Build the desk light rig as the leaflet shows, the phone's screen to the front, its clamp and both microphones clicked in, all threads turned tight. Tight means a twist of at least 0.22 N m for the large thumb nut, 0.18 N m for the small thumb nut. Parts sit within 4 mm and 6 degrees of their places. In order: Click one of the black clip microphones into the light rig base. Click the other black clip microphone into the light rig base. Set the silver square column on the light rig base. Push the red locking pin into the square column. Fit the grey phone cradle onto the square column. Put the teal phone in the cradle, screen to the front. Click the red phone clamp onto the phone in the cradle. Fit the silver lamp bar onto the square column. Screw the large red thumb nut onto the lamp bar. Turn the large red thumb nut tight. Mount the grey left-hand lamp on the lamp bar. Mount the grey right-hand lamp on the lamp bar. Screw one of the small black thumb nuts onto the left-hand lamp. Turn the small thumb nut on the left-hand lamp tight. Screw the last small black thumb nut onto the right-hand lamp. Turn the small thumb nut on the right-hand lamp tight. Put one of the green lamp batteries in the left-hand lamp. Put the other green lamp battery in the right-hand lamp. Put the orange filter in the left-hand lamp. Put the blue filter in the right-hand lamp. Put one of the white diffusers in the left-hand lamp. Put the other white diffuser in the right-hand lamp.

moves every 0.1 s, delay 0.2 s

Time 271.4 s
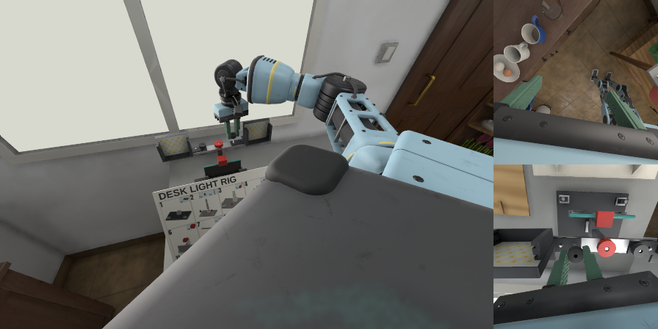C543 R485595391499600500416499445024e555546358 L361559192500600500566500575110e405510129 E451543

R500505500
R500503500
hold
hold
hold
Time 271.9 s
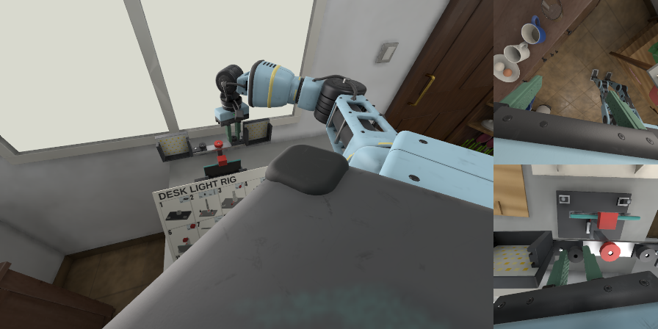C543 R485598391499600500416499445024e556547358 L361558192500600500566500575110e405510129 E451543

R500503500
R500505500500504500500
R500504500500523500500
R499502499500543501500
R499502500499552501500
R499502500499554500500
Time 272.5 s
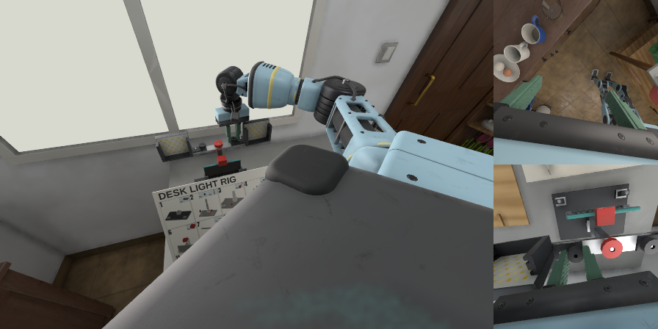C543 R485599391499600500406499467024e556547358 L361559192500600500566500575110e405510130 E451543

R499502500499555500500e499498500
R500502499499555500500
R500502500499555500500
R500502500499554500500
R499502500499555500500
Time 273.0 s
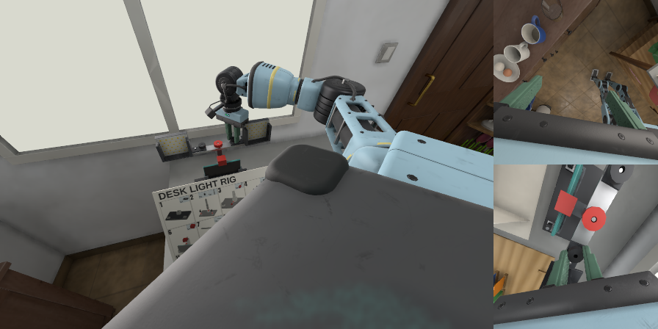C543 R485599391499600500423499564024e556547358 L361559192500600500566500575110e405510130 E451543

R500502500499555500500
R500502499499554500500e500498500
R500502499499554500500
R500502500499554500500
R500502500499555500500
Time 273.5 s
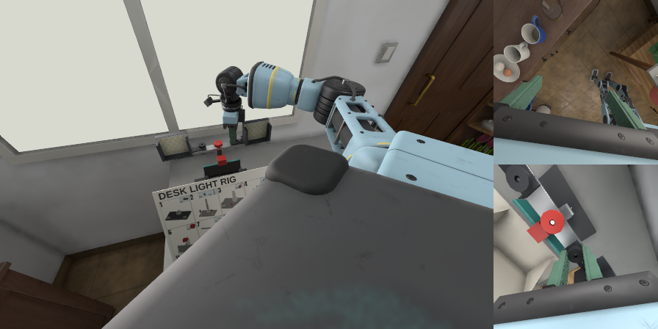C543 R485600391499600500515500599024e555548358 L361559192500600500566500575110e405510130 E451543

R500501500499555500500
R500501499499555501500
R500501499499554501500e501497500
R500501499499554501500
R500501500499554501500
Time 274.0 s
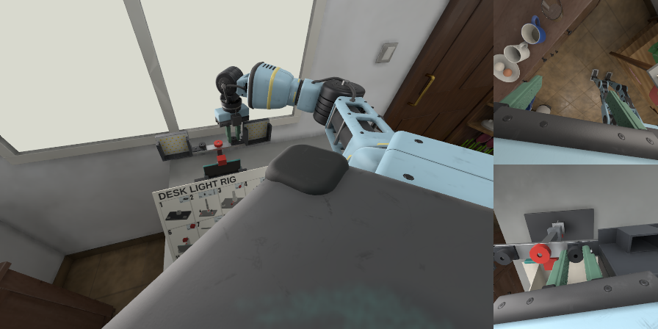C543 R485600391499600501593501536024e556548358 L361559192500600500566500575110e405510130 E451543

R500501500499554501500
R500501500499554501500
R500501500499554501500
R500501500499554501500
R500501499499554500500e500497500
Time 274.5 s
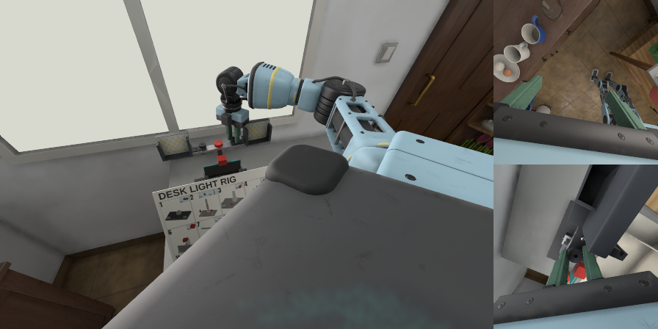C543 R485600391499600500579501439024e556548358 L361559192500600500566500575110e405510129 E451543

R500501499499555500500
R500501499499551501500
R500501500499531501500
R500501500499510500510
hold
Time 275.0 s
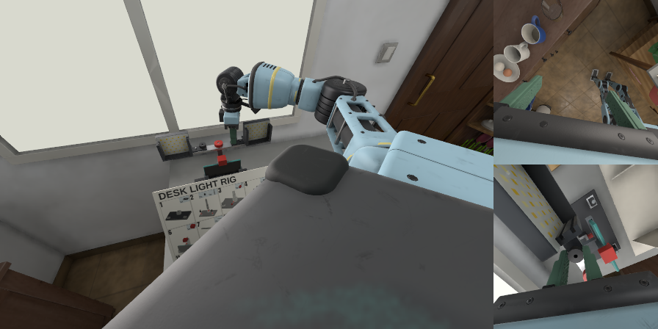C543 R485600391499600501494500400024e556547358 L361559192500600500566500575110e405510129 E451543

R499500500
hold
R500500500500496500500
R500500500500477500500
R500500500500457500500
R500500501501448500500
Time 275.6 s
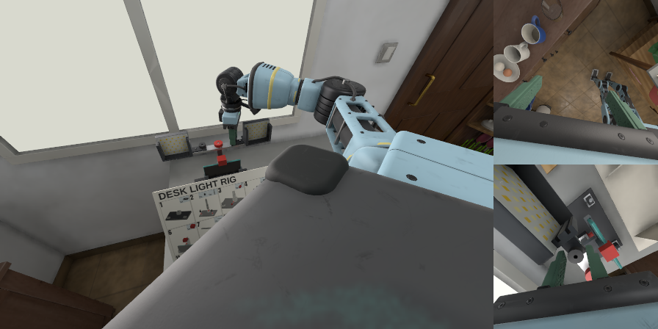C543 R485600391499600500493500400034e556548358 L361558192500600500566500575110e405510129 E451543

R500500501501447500500
R500500500500447500500e500497500
R500500500500446500500
R500500500501446500500
R500501500501447500500
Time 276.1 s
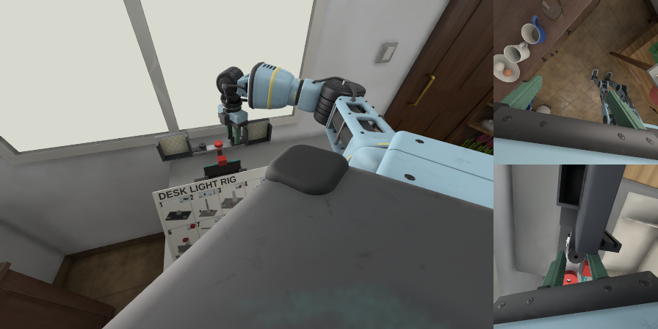C543 R485600391499600500576501435034e556547358 L361558192500600500566500575110e405510129 E451543

R499500500501446500500
R499500500501446499500
R500500500500447499500
R500500500500447500500e500497500
R500500500500446500500
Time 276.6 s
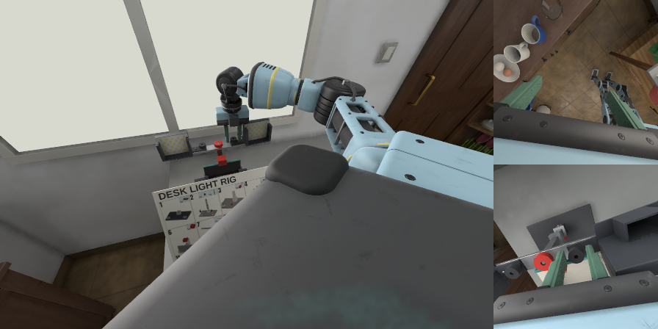C543 R485600391499600500595501532034e556548358 L361558192500600500566500575110e405510129 E451543

R500500500501446500500
R500501500501446500500
R500500500500446500500
R500500500500447500500
R500500499500447500500
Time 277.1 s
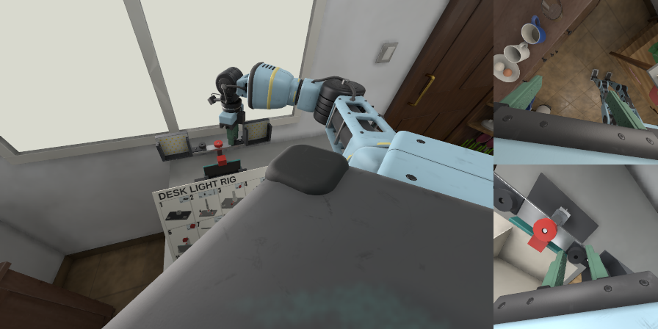C543 R485600391499600500522500598034e556548358 L361559192500600500566500575110e405510129 E451543

R500500499501447500500e500497500
R500500500501446500500
R500500500500446499500
R500501500500446499500
R500500500501447500500
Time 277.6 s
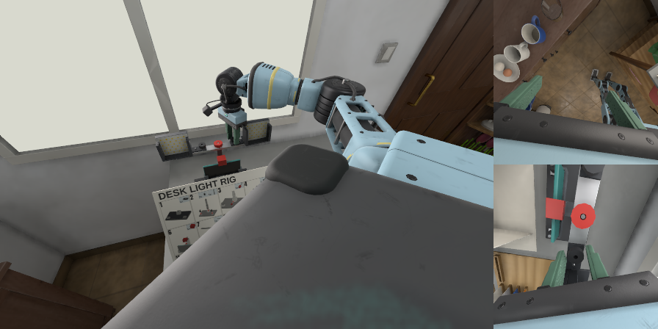C543 R485600391498600500428499569034e556547358 L360559192500600500566500575110e405510130 E451543

R501500500501447500500
R501500500500446500500
R500500500500446499500e500497500
R500500500500446499500
R500500500500450500500
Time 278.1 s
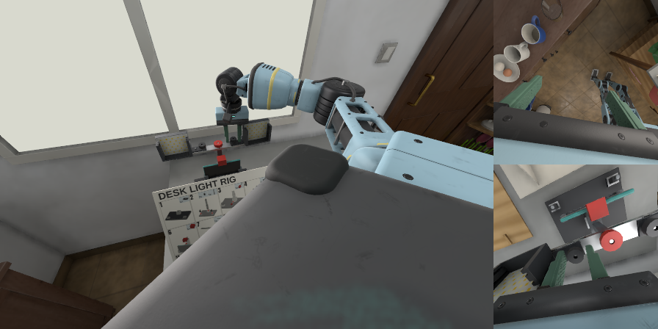C543 R485600391499600500403499474034e556548358 L360559192500600500566500575110e405510130 E451543

R500500500500469500500
hold
hold
hold
R500499500
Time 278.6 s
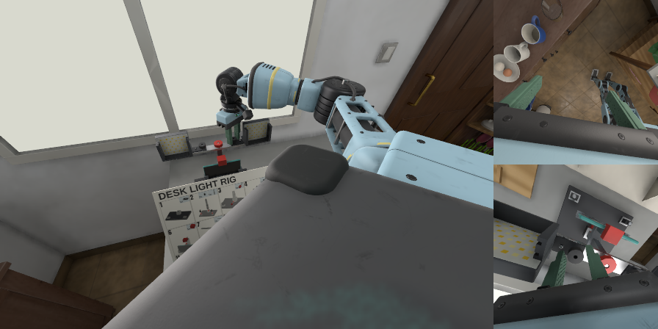C543 R485600391499600500442499419034e556548358 L361559192500600500566500575110e405510129 E451543

hold
hold
R501500500500500500482
hold
R500500500
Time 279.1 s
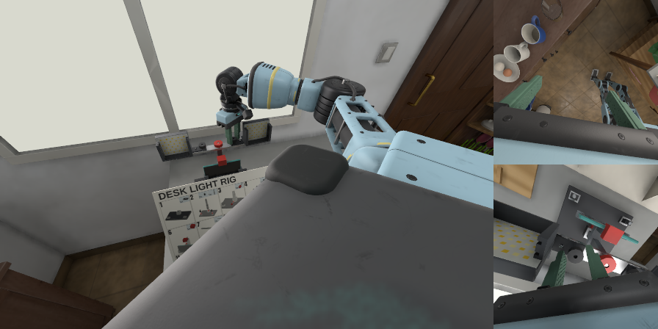C543 R485600391499600500442499419032e556547358 L361559192500600500566500575110e405510129 E451543

hold
R500500500500503500500
R500500500500523500500
R500500500500543500500
R500500500500552500500
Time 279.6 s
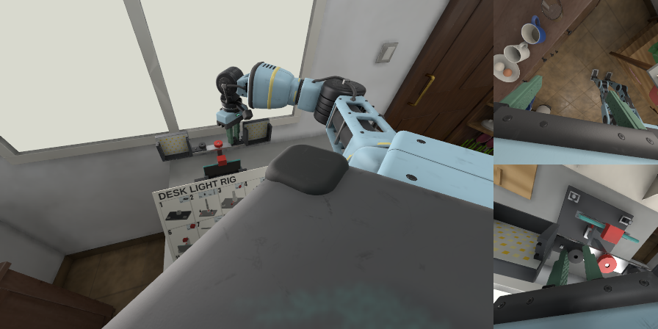C543 R485600391499600500436499423025e556547358 L361559192500600500566500575110e405510129 E451543

R500500500500554500500e500498500
R500500500500554500500
R500500500500553500500
R500500500499554500500
R500500500499554500500
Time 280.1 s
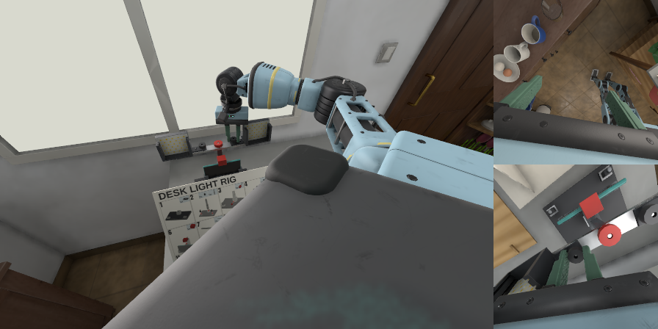C543 R485600391499600500401499511025e556547358 L361559192500600500566500575110e405510129 E451543

R500500500499554500500e499497500
R500500500499553500500
R500500500499554500500
R500500500499554500500
R500500500499553500500
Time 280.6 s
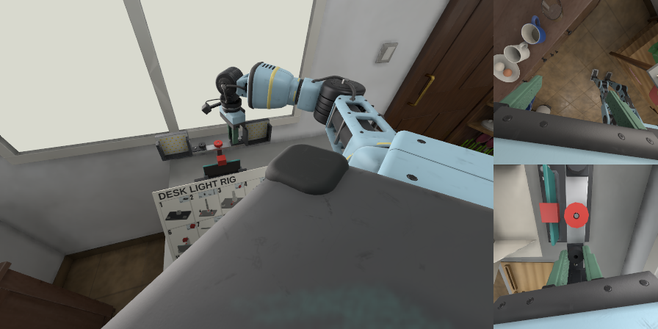C543 R485600391499600500458499591025e556547358 L360559192500600500566500575110e405510130 E451543

R500500500499554500500
R500500500499554500500
R500500499499554501500e501497500
R500500499499554501500
R500500500499554501500
